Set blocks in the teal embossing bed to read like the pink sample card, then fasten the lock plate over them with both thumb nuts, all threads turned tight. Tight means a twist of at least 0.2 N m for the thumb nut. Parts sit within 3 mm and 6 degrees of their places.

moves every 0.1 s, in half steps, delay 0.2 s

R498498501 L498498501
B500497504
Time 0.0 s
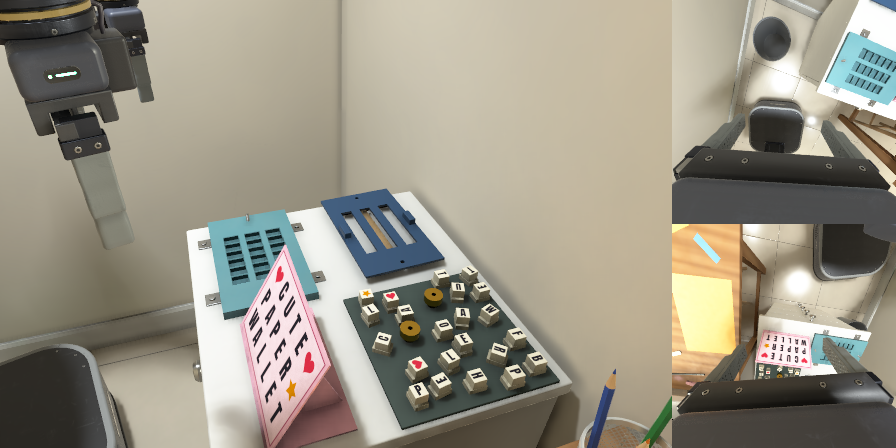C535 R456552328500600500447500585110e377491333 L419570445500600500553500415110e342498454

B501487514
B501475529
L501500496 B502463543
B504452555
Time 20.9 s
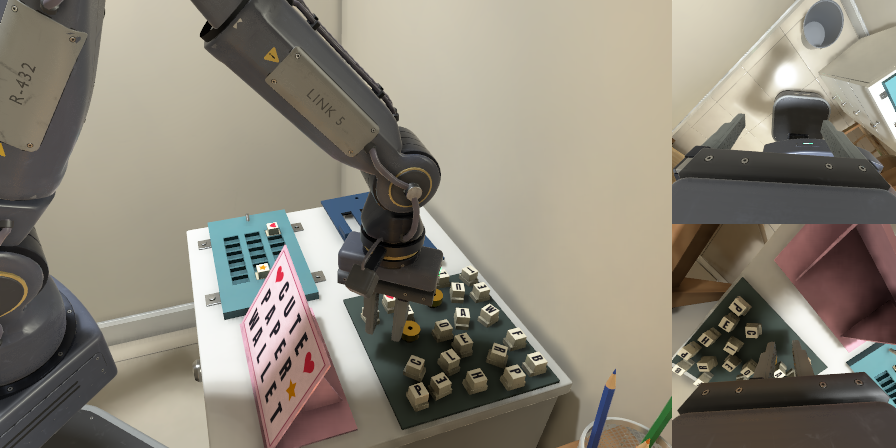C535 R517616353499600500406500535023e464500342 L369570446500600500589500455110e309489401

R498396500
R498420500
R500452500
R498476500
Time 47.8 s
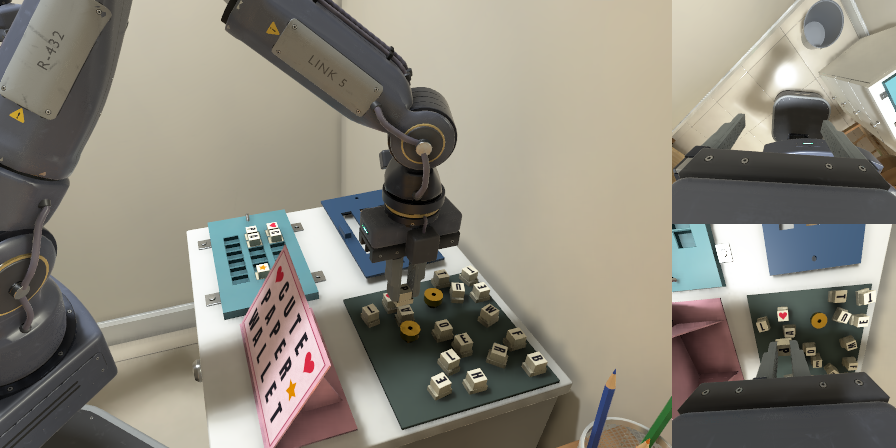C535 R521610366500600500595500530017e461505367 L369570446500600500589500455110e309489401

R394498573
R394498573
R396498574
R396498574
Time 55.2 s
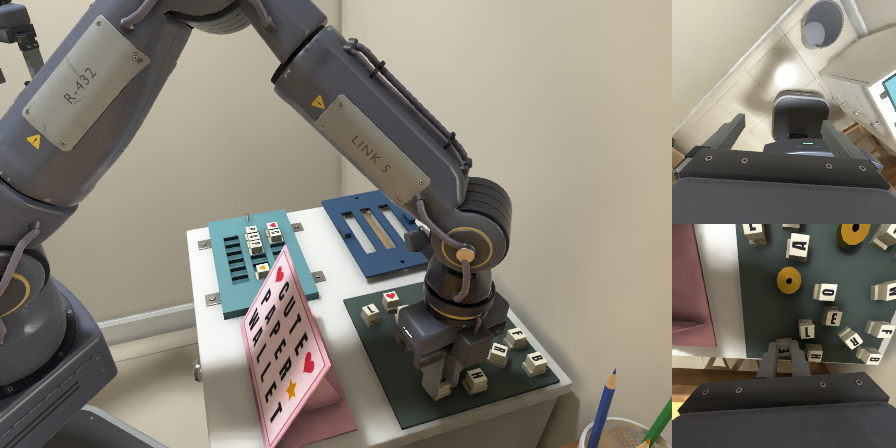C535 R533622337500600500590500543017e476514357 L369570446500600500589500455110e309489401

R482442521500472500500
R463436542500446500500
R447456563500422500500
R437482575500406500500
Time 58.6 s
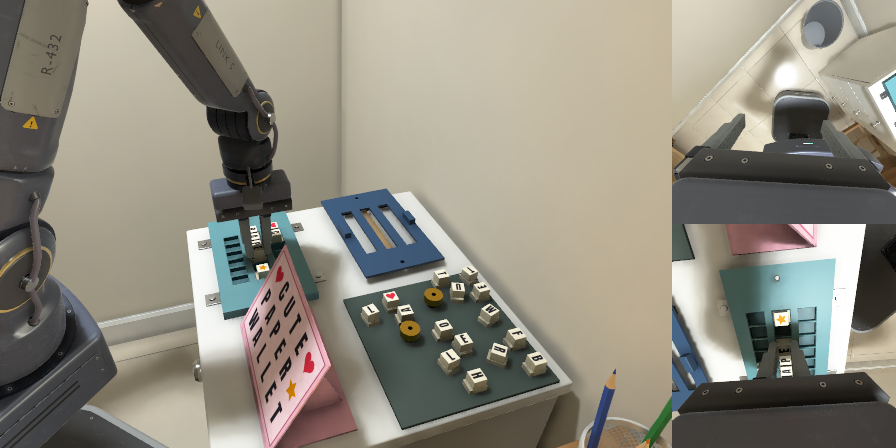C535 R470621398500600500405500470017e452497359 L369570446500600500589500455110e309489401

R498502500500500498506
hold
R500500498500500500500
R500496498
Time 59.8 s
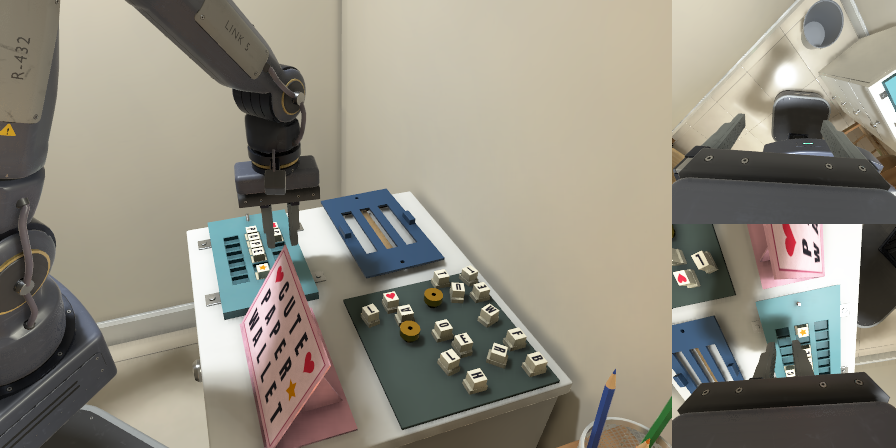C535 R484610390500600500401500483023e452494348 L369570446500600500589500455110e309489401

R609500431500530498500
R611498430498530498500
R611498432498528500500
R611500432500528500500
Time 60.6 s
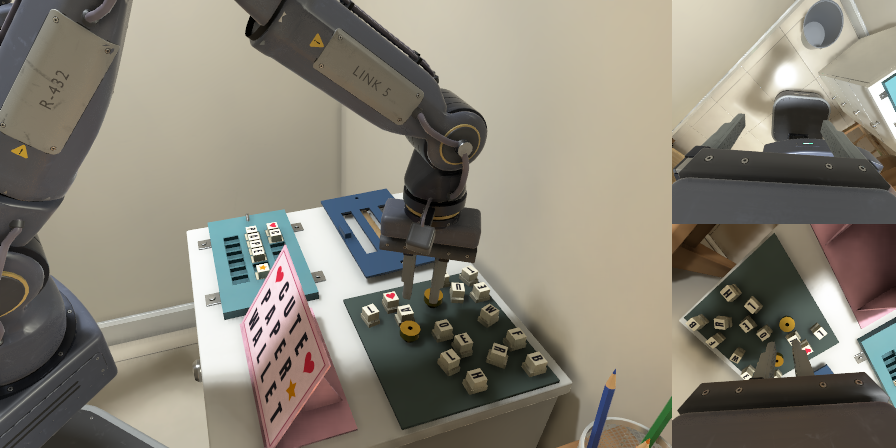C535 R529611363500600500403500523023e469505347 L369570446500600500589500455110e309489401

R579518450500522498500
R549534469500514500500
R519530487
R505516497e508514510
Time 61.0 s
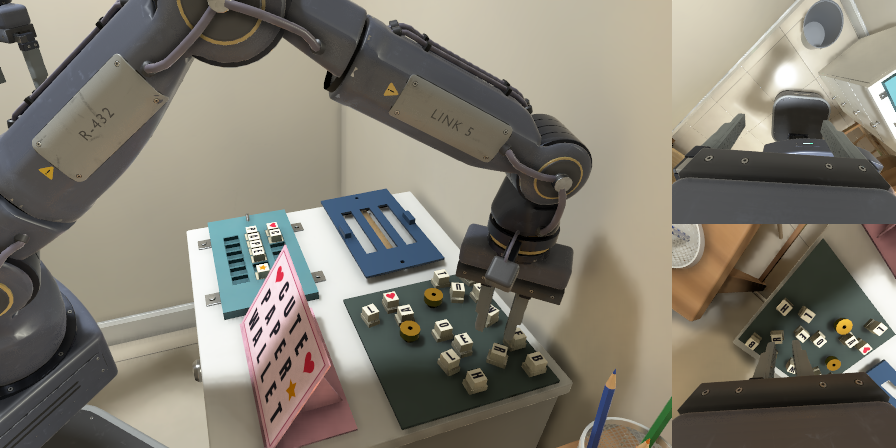C535 R550612350500600500409500542023e481517347 L369570446500600500589500455110e309489400

R498504500
hold
R498500500
hold
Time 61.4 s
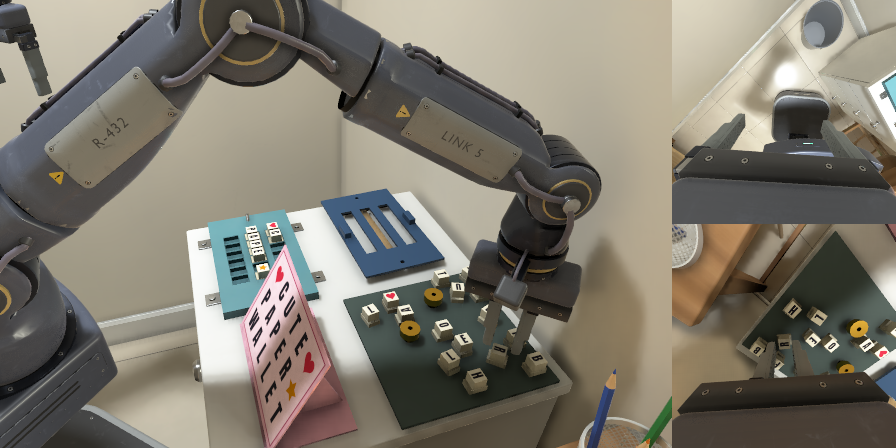C535 R553617348499600500410500544023e484521348 L369570446500600500589500455110e309489400

hold
R498508502500502498500
R498518502
R498522502
R498520500500500500490
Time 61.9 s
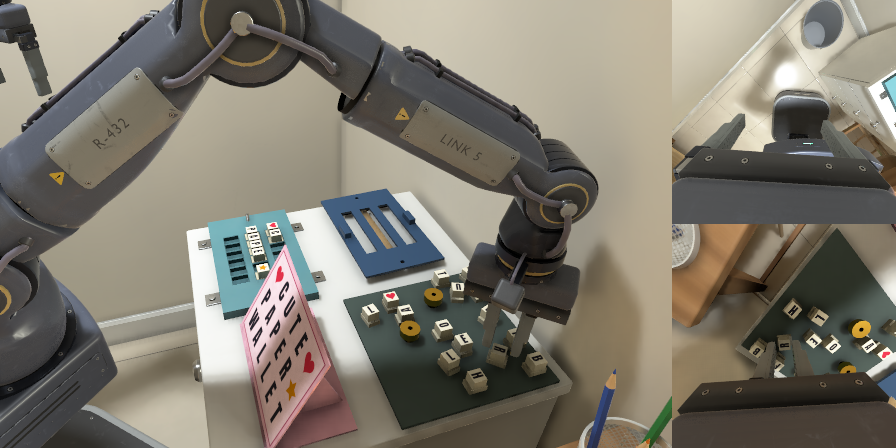C535 R553619349500600500411500545023e485521348 L369570446500600500589500455110e309489401

R498512500
hold
hold
hold
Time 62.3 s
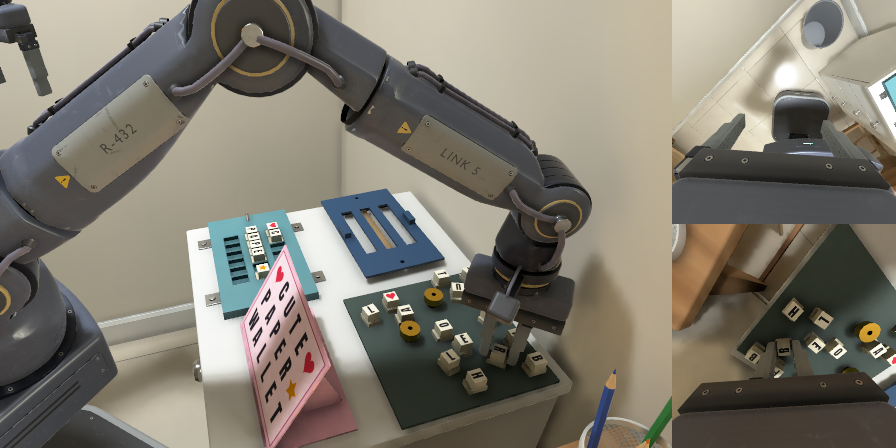C535 R553622349500600500411500545023e486523348 L369570446500600500589500455110e309489401

hold
R498494500
R498480500
R494462501
R471444515500492498500
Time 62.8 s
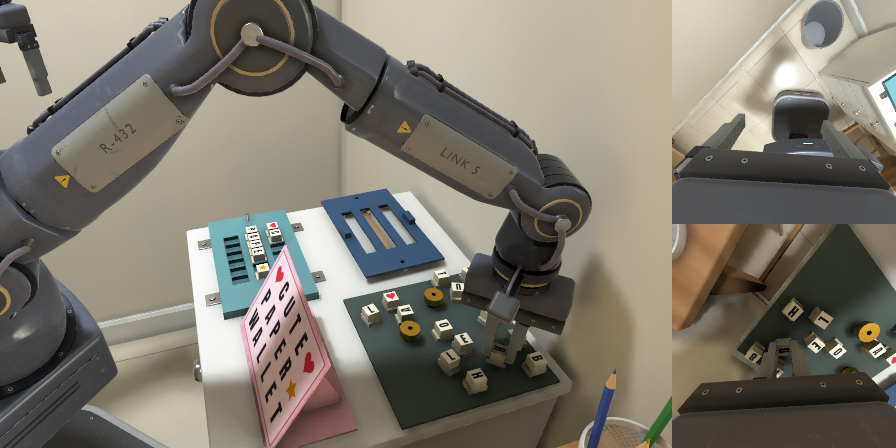C535 R553622349500600500411500545017e486523348 L369570446500600500589500455110e309489401

R443436532500484500500
R414456545500478500500
R396482555500472500500
R389496558500470500500
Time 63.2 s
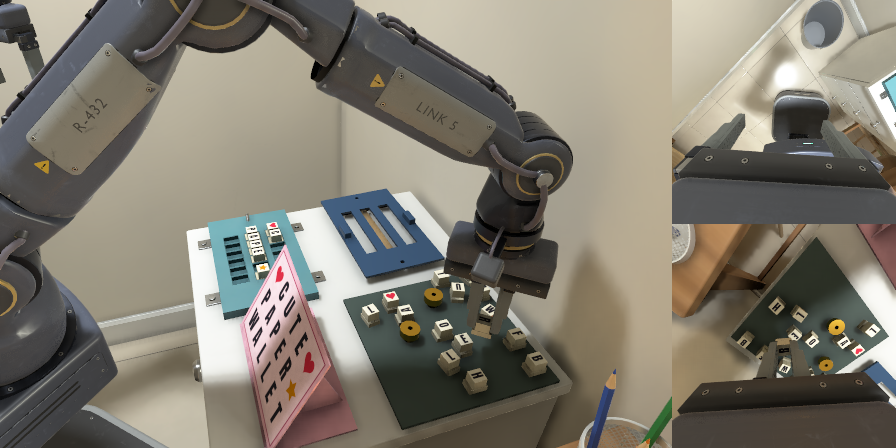C535 R545611353501600500407501538017e479515348 L369570446500600500589500455110e309489400

R389498560500470502500
R388498562500470502500
R388498562500470500500
R389498560500470500500
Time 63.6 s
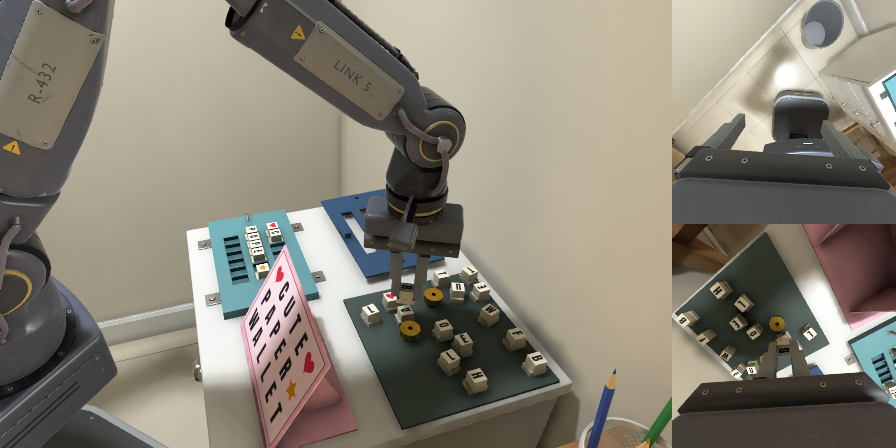C535 R522610366501600500401501517017e466502347 L369570446500600500589500455110e309489401

R389498558500470502500
R389498558500470502500
R389498558500470500500
R389498560500470500500
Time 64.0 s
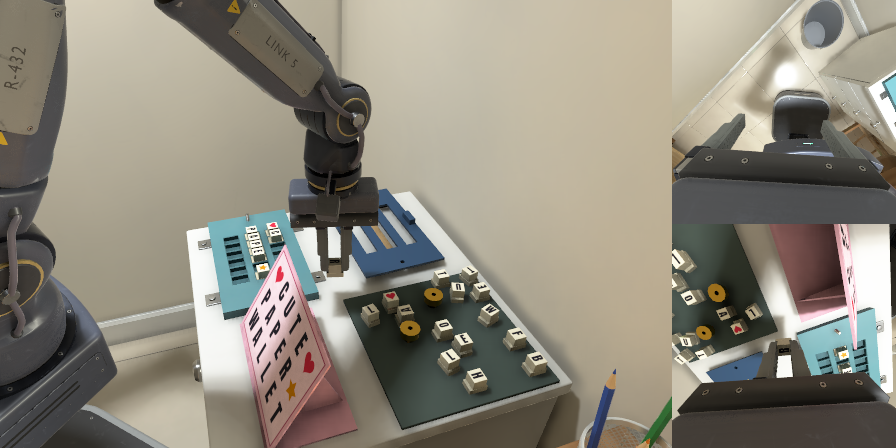C535 R498610379501600500400501494017e457496345 L369570446500600500589500455110e309489401

R396500555502472500500
R420516544502480502500
R453530523500488502500
R478528510
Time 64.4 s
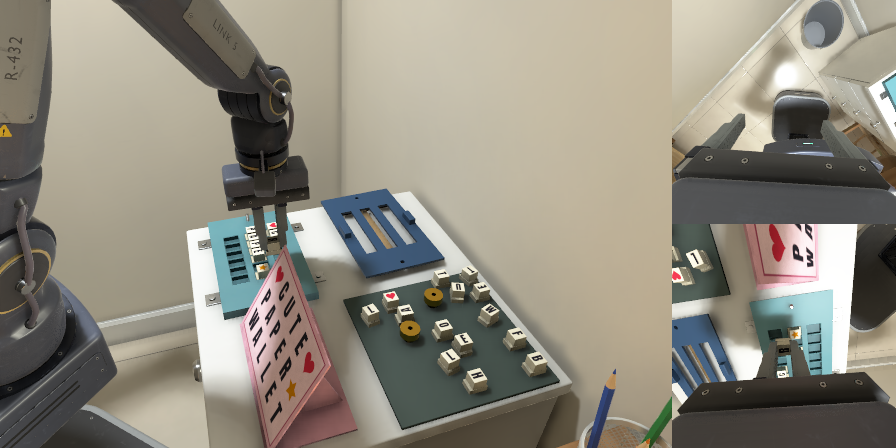C535 R476611391501600501404501474017e451493346 L369570446500600500589500455110e309489401

R493514503
R500506498
hold
hold
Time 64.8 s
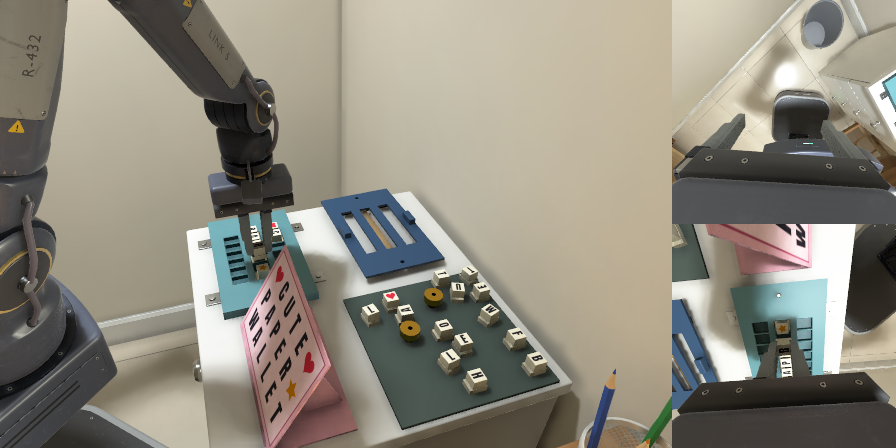C535 R472616394500600500404500470017e451494351 L369570446500600500589500455110e309489401

hold
R500504500
R500512498
R498518498
R498518498500498500500e502506521
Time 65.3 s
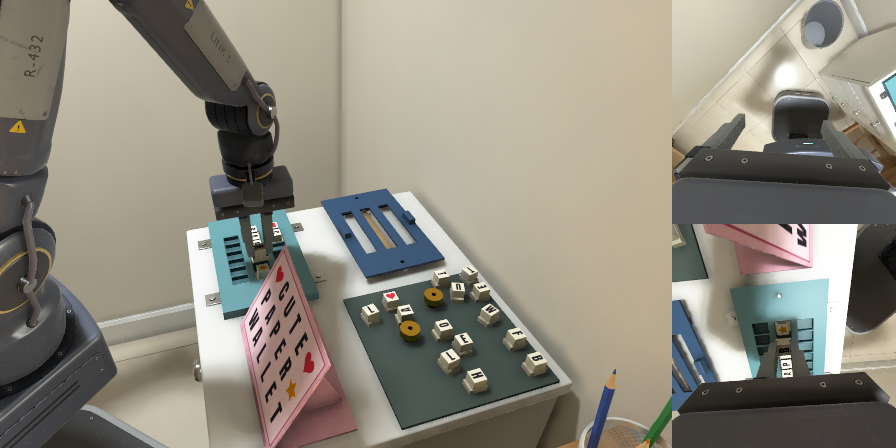C535 R472616394500600500404500470017e452495352 L369570446500600500589500455110e309489401

R498516498
R498514500
R500510500
R500508500500500500510
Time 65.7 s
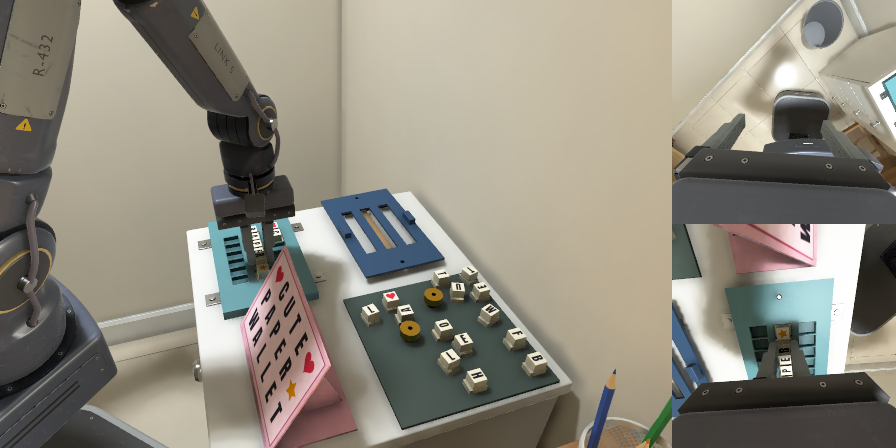C535 R472621393500600500405500470017e453496355 L369570446500600500589500455110e309489401

R498502500500500500506
hold
hold
R500496498
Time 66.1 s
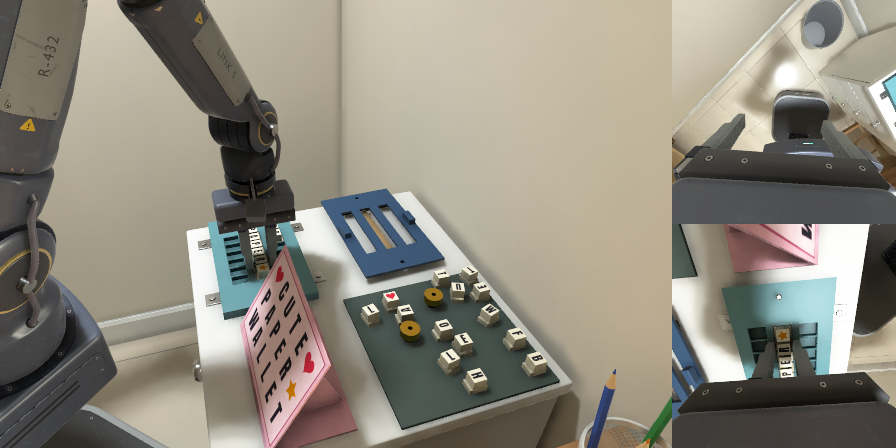C535 R472622393500600500405500470027e453497357 L369570446500600500589500455110e309489401

R500484498
R503466496
R523446486
R548438475500502500500
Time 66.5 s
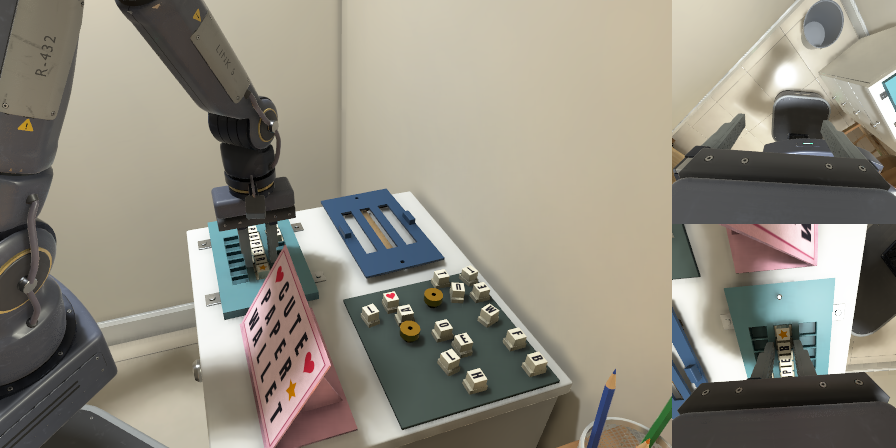C535 R472620393500600500405500470027e453496356 L369570446500600500589500455110e309489401

R577456460500504500500
R597484450500504500500
R607500443500504500500
R605500443
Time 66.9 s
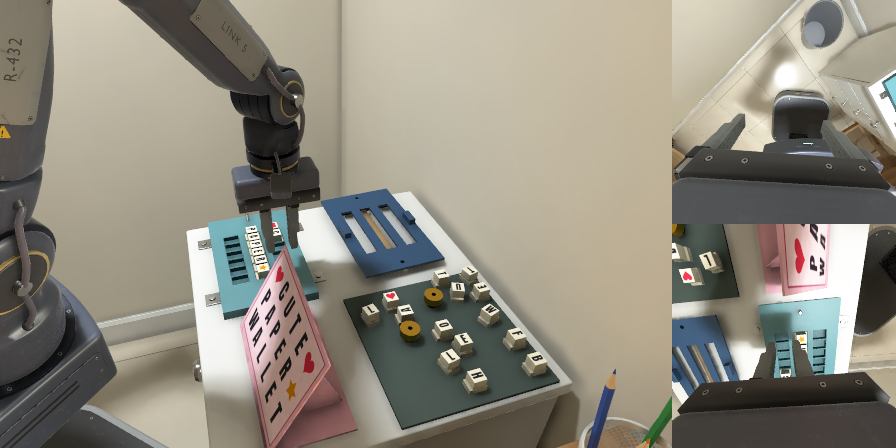C535 R484610387500600500404500471023e452493346 L369570446500600500589500455110e309489401

R607498441500504500500
R604498445
R602500446500504498500
R598504448
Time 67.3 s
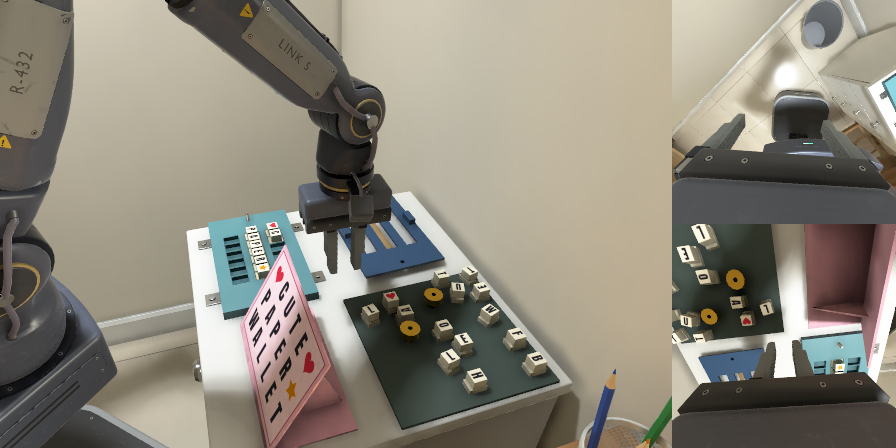C535 R507610375499600500404500474023e459497345 L369570446500600500589500455110e309489401

R568520464
R539534479500502500500
R512530492
R502516498
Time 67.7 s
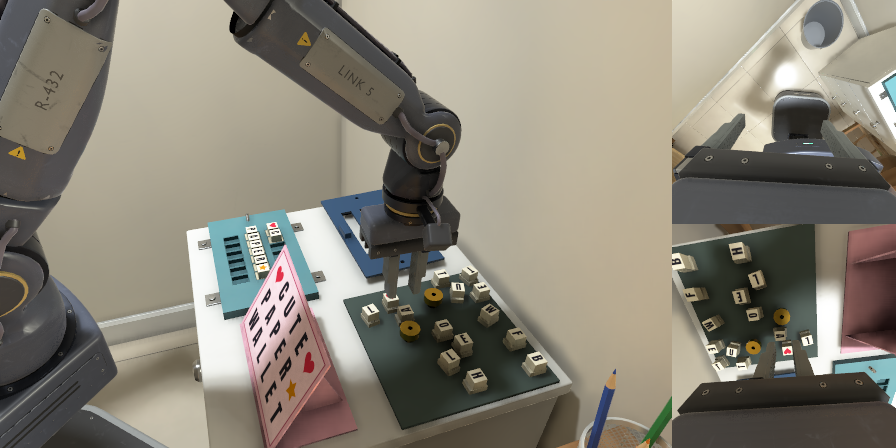C535 R525613367500600501403500475023e468503346 L369570446500600500589500455110e309489401

hold
R498500500
hold
hold
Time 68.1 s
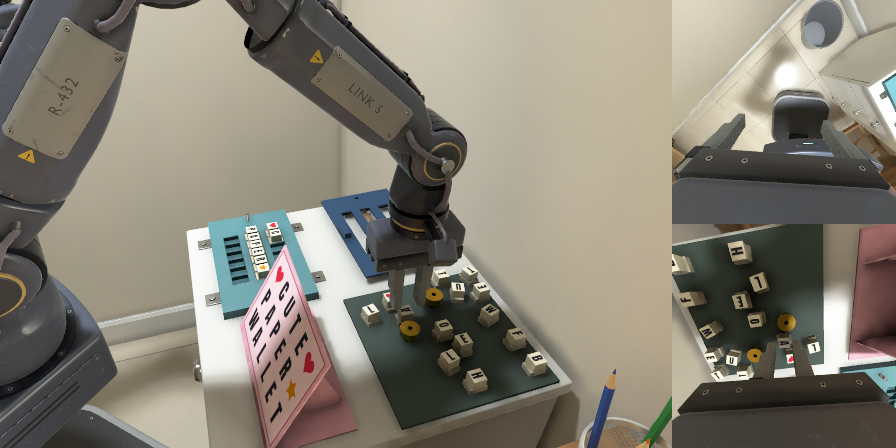C535 R526617366500600501403500476023e471506347 L369570446500600500589500455110e309489401

R496510499
R496522499498500498500
R498526500
R498522500500500500490
R498514498
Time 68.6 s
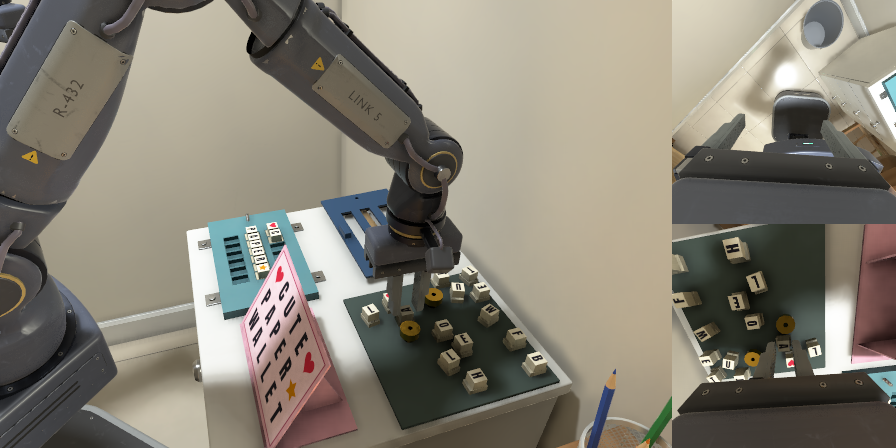C535 R525620366501600500403500476023e471507348 L369570446500600500589500455110e309489401

hold
hold
R498494500
R498480500
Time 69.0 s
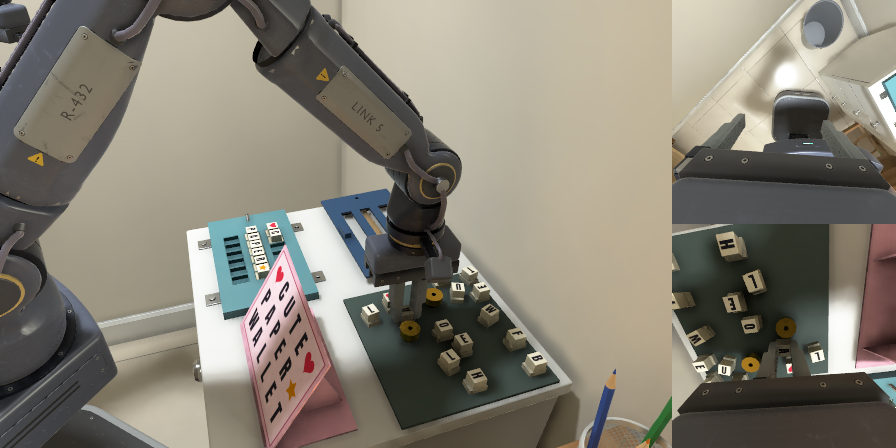C535 R526623366500600500403500476017e473508348 L369570446500600500589500455110e309489401

R494462501500506500500
R477444512500530500500
R454438526498558500500
R436456538498582500500e444462516
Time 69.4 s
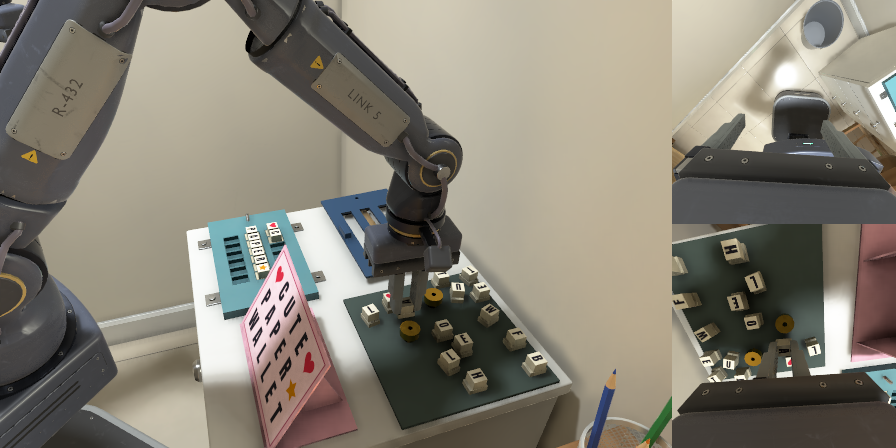C535 R525618366500600500402500480017e471506348 L369570446500600500589500455110e309489401

R425482542500596500500e450472525
R420498546500604500500
R418500545500606500500
R420498546500604500500
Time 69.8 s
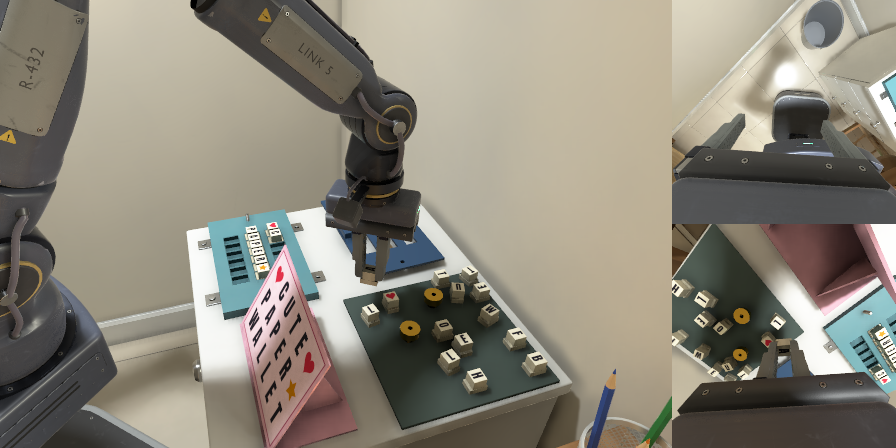C535 R511610374500600499409501540017e460499350 L369570446500600500589500455110e309489401

R420498546500604500500
R420498546500604500500
R420498546500606500500
R420498544500604500500
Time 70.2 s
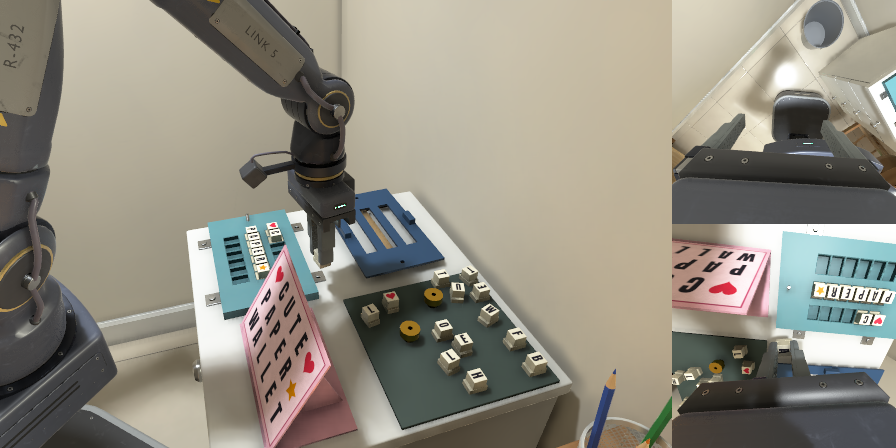C535 R494610384500600499462501592017e451495355 L369570446500600500589500455110e309489401

R420500544500604500500e434494544
R420500546500606500500e425498549
R420498546500606500500e420500548
R420498546500606500500e414504546
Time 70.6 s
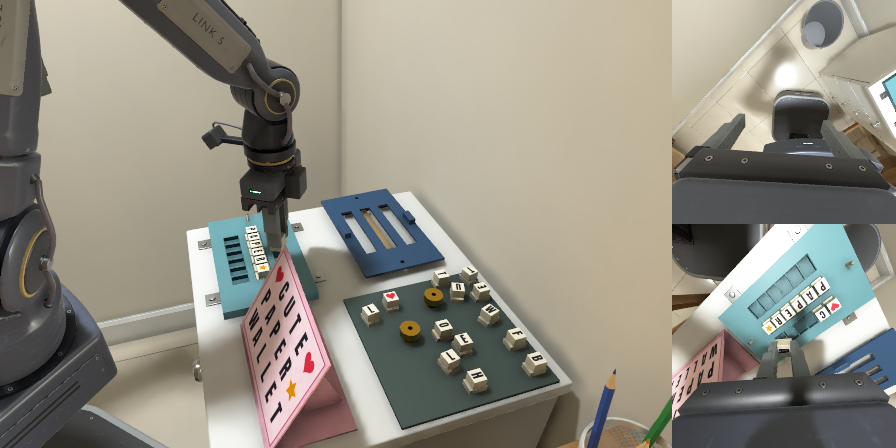C535 R478610394500600499536501593017e438493363 L369570446500600500589500455110e309489401

R427502543502598498500
R443516532502576498500
R464528519500548500500
R484528507500524502500
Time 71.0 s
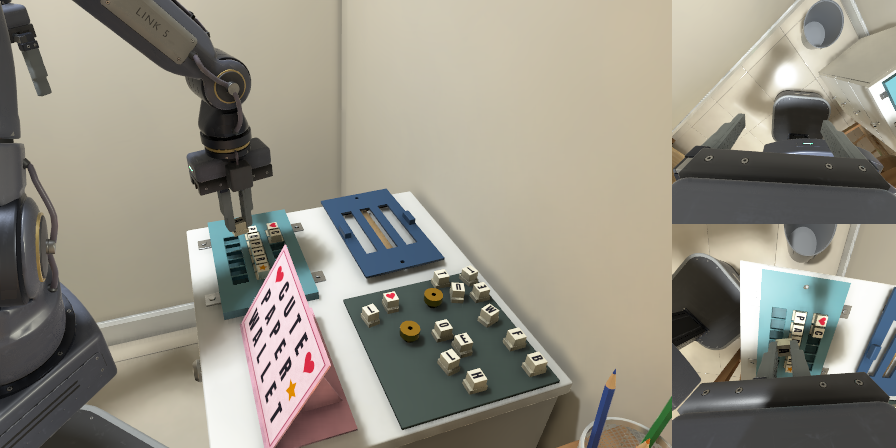C535 R461611404500600500589500545017e420494373 L369570446500600500589500455110e309489401

R494518501
hold
hold
hold
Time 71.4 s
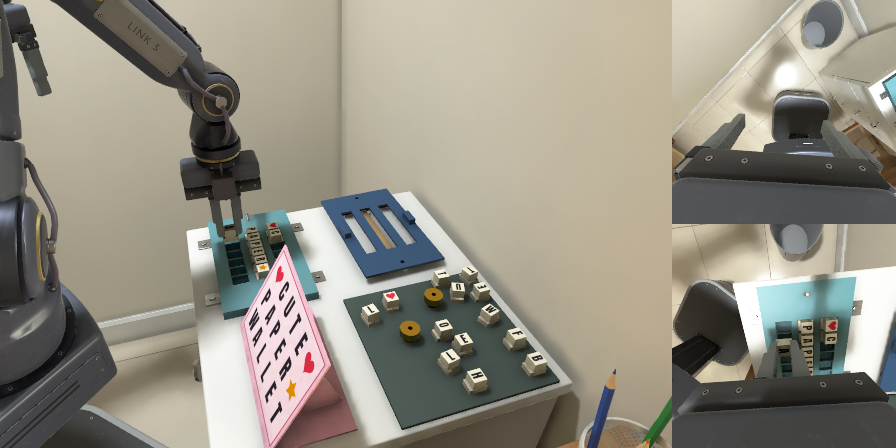C535 R458616406499600500595501530017e416497379 L369570446500600500589500455110e309489401

hold
hold
R502500498
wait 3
R500506498500500498500
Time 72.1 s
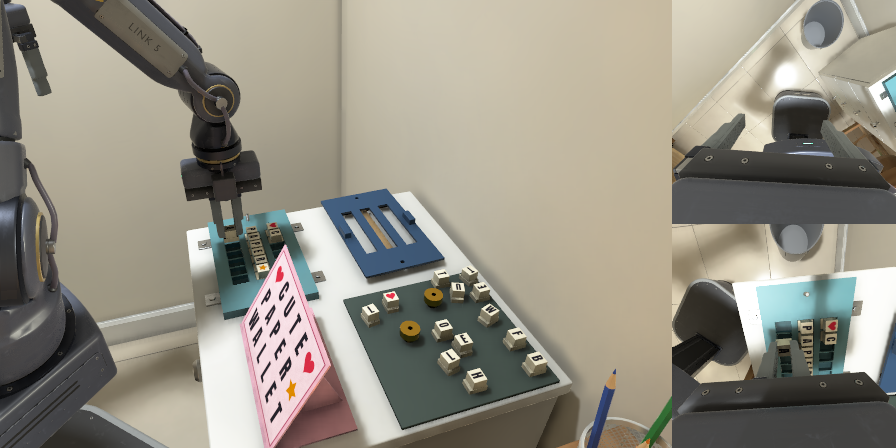C535 R459616406499600500595501530017e417497379 L369570446500600500589500455110e309489400

R500514498
R498518498
R500518500
R500516500
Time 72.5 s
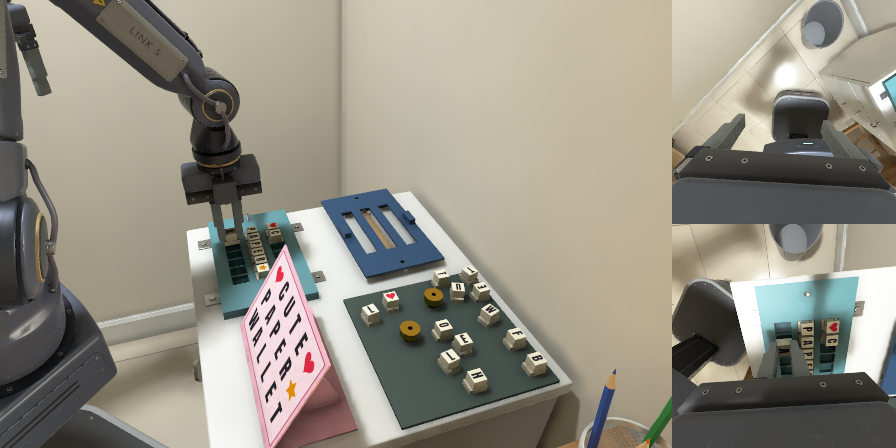C535 R459618406500600500595500530017e417498380 L369570446500600500589500455110e309489400

R500512498
R498508498
R498506500500500500510
R500504500500502500506
